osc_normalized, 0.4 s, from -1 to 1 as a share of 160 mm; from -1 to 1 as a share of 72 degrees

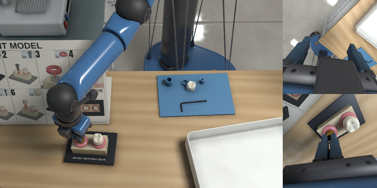R 311 -747 104, 0 0 -100, 89 46 0, 9. L 638 -2 267, 0 0 -100, 0 -100 0, 94. Base. Camera 758 -809 1039, -42 28 -86, 56 83 -1

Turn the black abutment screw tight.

[0.001, 0.005, -0.001, -0.001, 0.002, -0.658, 0.99, 0.000, 0.000, 0.000, 0.000, 0.000, 0.000, -1.00, 0.000, 0.000, 0.000]
